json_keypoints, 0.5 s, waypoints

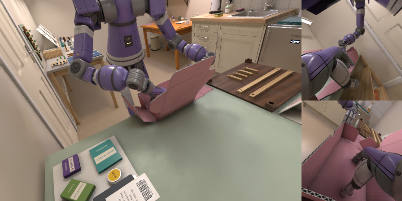R 443 -16 796, 1 2 -100, 1 100 2, 93, tips 15 -7 124, 21 101 126, 4 101 125, -13 102 122. L 300 253 794, 14 -66 -74, -15 72 -68, 47, tips 15 -16 124, 21 -78 125, 4 -78 125, -12 -78 121. Base. Camera 1016 -284 1261, -78 29 -56, 43 89 -14
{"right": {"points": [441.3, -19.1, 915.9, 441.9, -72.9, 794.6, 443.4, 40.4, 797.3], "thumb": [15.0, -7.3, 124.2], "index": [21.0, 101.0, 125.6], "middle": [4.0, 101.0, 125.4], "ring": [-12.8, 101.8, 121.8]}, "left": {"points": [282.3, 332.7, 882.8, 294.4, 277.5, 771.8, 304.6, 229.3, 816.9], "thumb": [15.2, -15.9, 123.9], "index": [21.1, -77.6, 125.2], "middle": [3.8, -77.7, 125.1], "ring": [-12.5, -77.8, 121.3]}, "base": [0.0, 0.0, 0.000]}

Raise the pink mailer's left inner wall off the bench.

{"right": {"points": [441.7, -18.8, 905.5, 440.5, -68.0, 785.5, 442.6, 30.2, 785.4], "thumb": [17.1, -2.7, 125.8], "middle": [2.0, 97.5, 127.3], "ring": [-12.7, 101.0, 121.4]}, "left": {"points": [320.9, 334.6, 899.1, 332.1, 282.6, 786.4, 342.6, 232.8, 830.5], "thumb": [15.3, -15.6, 124.0], "index": [21.1, -78.2, 125.3], "middle": [3.9, -77.9, 125.2], "ring": [-12.5, -77.9, 121.3]}, "base": [-0.1, 0.0, 0.000]}
